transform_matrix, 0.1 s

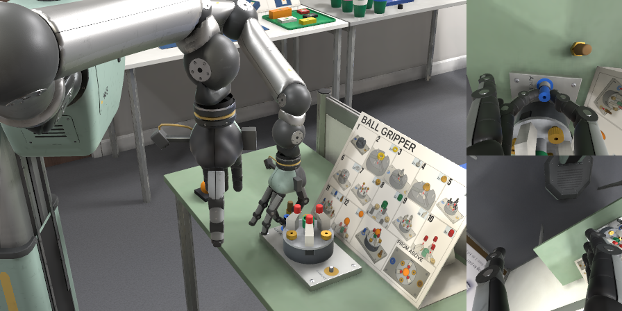R 361 -303 396, 0 0 -100, 0 100 0, 126, tips 0 -75 145, 23 74 147, 0 74 147, -23 74 147. L 477 189 51, -2 -2 -100, 88 48 -2, 13, tips 0 16 145, 23 -86 142, 0 -14 147, -23 -78 145. Base. Camera 440 -1092 897, -6 88 -46, 100 5 -4
right matrix: -1.000 0.000 -0.002 0.361 0.000 1.000 0.001 -0.303 0.002 0.001 -1.000 0.396; gripper: 0.126; thumb: 0.000 -0.075 0.145; index: 0.023 0.074 0.147; middle: 0.000 0.074 0.147; ring: -0.023 0.074 0.147
left matrix: -0.481 0.877 -0.016 0.477 0.877 0.481 -0.018 0.189 -0.008 -0.023 -1.000 0.051; gripper: 0.013; thumb: 0.000 0.016 0.145; index: 0.023 -0.086 0.142; middle: 0.000 -0.014 0.147; ring: -0.023 -0.078 0.145
base: 0.000 0.000 0.000

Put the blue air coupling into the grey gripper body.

right matrix: -1.000 0.000 -0.002 0.361 0.000 1.000 0.000 -0.303 0.002 0.000 -1.000 0.396
left gripper: 0.014; thumb: 0.000 0.017 0.145; index: 0.023 -0.087 0.141; middle: 0.000 -0.015 0.147; ring: -0.023 -0.079 0.145
